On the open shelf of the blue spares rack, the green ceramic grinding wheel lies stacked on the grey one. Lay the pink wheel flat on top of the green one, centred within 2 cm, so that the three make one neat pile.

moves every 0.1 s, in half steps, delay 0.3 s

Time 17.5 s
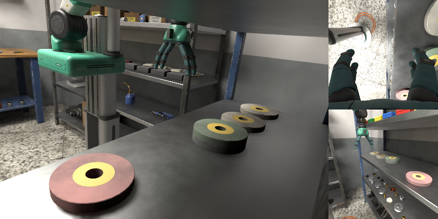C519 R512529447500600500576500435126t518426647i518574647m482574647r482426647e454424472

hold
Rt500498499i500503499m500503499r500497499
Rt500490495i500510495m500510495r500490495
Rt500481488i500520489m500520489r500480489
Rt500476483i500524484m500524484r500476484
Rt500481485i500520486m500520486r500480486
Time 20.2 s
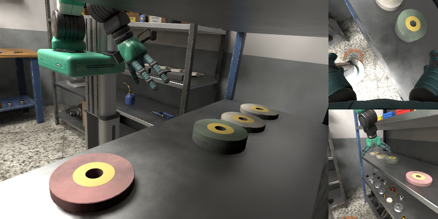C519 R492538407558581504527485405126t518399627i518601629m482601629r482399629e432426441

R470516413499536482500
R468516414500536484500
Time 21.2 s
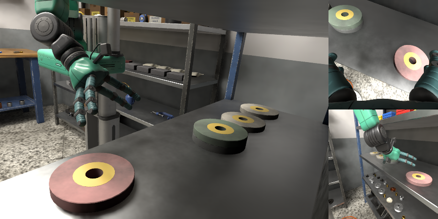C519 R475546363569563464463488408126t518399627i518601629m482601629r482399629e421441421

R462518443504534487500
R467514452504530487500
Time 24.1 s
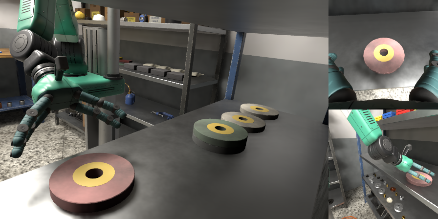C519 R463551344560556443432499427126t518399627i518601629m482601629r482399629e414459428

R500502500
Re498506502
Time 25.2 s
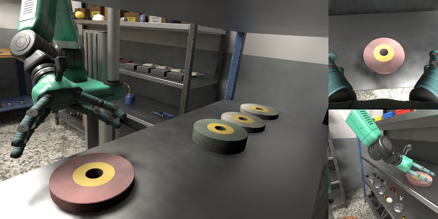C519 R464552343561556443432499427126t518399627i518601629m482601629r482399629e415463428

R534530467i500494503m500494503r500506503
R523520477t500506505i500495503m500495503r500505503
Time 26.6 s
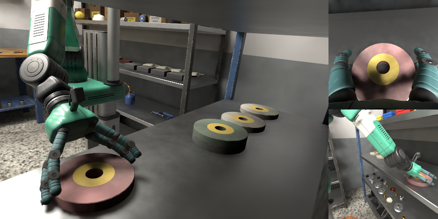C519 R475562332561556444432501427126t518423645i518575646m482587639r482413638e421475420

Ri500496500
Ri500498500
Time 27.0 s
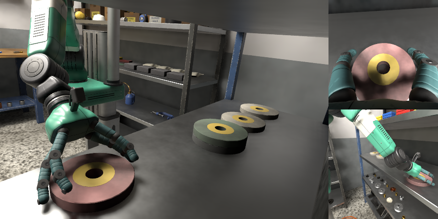C519 R475562332561556444432501427113t518432647i518561647m482589637r482411637e421475420

Rt500499501i500487502m500487507r500514507
Rt500495500i500499500m500495504r500506504
Rt500504500m500488507r500511507
Rt500505500m500502499r500497499
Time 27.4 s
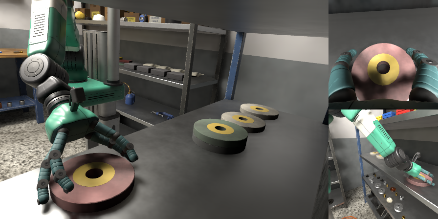C519 R475562332561556444432501427113t518431647i518560647m482588638r482412638e421475420

Rt500507499
Rt500508500r500498498
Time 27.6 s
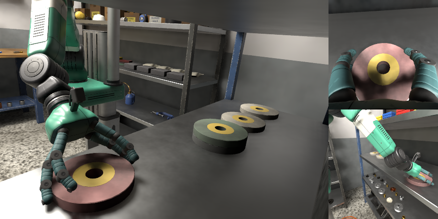C519 R475562332561556444432501427110t518429647i518555648m482583641r482416641e421475420

Rt500507503i500482501m500481508r500521508
Rt500519504i500462498m500460511r500541512
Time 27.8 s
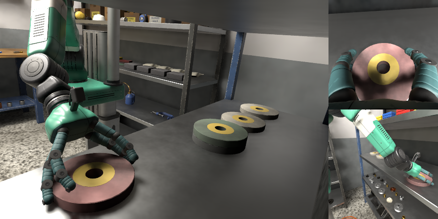C519 R475562332561556444432501427108t518434647i518558647m482583641r482415641e421475420

Rt500530503i500448491m500442509r500558510
Rt500527501
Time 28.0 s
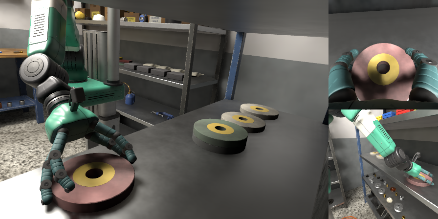C519 R475562332561556444432501427104t518438647i518558647m482584640r482415640e421475420

Rt500516499i500479494r500556508
Ri500497501
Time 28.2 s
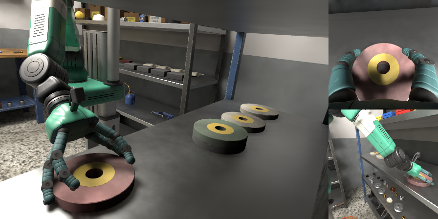C519 R475562332561556444432501427071t518448650i518535647m482581642r482419642e421475420

Ri500504504
Rt500496500i500508504m500449508r500551508
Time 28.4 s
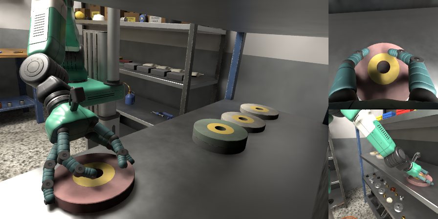C519 R475562332561556444432501427026t518467651i518509640m482581642r482420642e421475420

Rt500471497i500551505m500475504r500525504
Rm500470504r500529504
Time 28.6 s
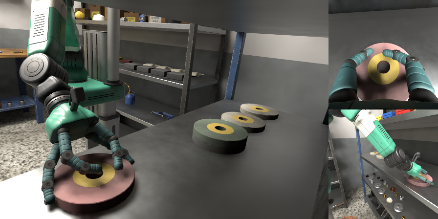C519 R475562332561556444432501427022t518470650i518508641m482581642r482420642e421475420

Ri500540501m500466504r500533504
Rm500462505r500537505
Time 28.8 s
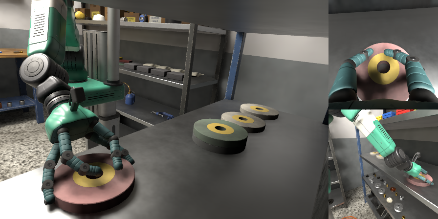C519 R475562332561556444432501427029t518468650i518512644m482581642r482420642e421475420

Rm500458505r500541505
Rm500455506r500545506
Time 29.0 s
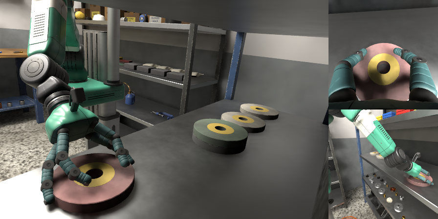C519 R475562332561556444432501427089t518445648i518550648m482581640r482420640e421475419

Rm500452506r500548506
Rm500448506r500551506
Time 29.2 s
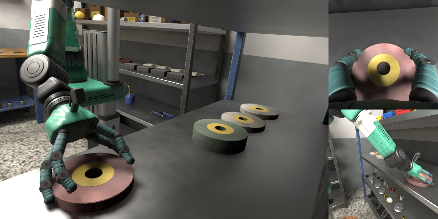C519 R475563332561556444432501427101t518441647i518558647m482580639r482421639e421475419

Rm500445506r500554506
R500486500m500442506r500558506
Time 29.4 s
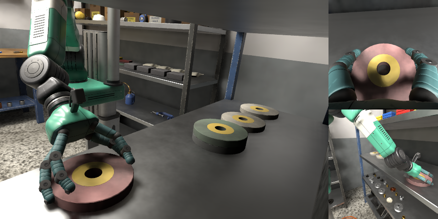C519 R475563332561556444432501427102t518441647i518559647m482580639r482421639e421475419

R500472500m500438506r500561506
R500454500m500438505r500561505
R498442502
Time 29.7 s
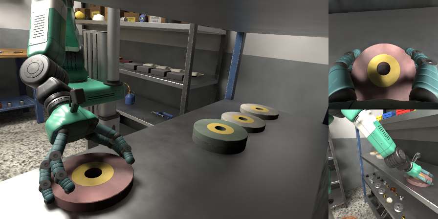C519 R475563332561556444432501427102t518441647i518559647m482580639r482421639e421475420

R498440502
R498446502
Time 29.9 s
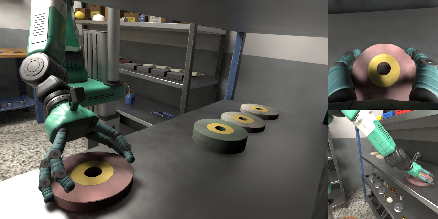C519 R475560332561556444432501427102t518441647i518559647m482580639r482422640e420473421

R498466502
hold
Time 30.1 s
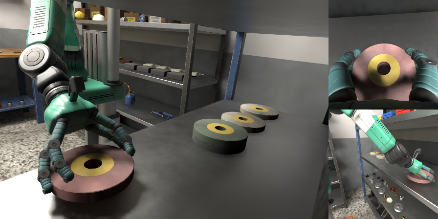C519 R475554332561556444432501427102t518441647i518559647m482580640r482422640e420470423

hold
R500498502
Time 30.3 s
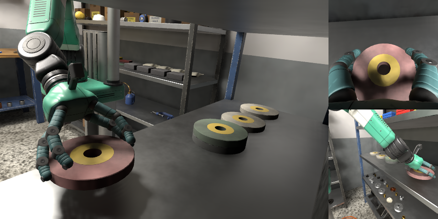C519 R475549332561556444432501427102t518441647i518559647m482580640r482422640e419468425

hold
R507496509
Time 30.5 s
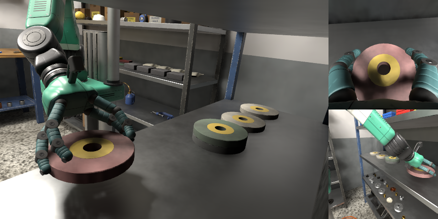C519 R475549332561556444432501427102t518441647i518559647m482580640r482422640e419468425

R525496521500496500500
R548494540500494500500
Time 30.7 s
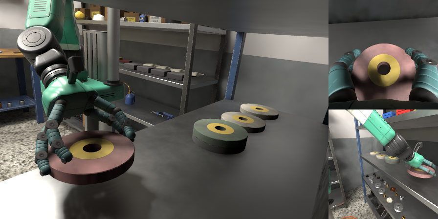C519 R475549332561556444432501427102t518441647i518559647m482580640r482422640e419468425

R568492555500492502500
R582492563500492502500
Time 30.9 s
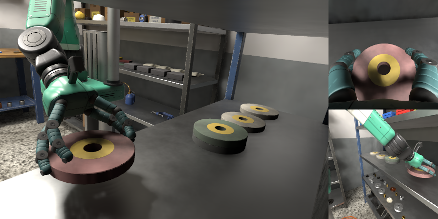C519 R476549332561556444432501427102t518441647i518559647m482580640r482422640e420468425

R588492566500490500500
R586496567500490500500
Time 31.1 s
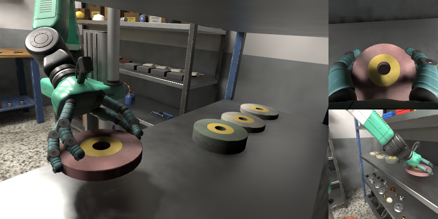C519 R482549336563555445434501425102t518441647i518559647m482580640r482422640e423467428

R584494567500490500500
R586492569500490500500
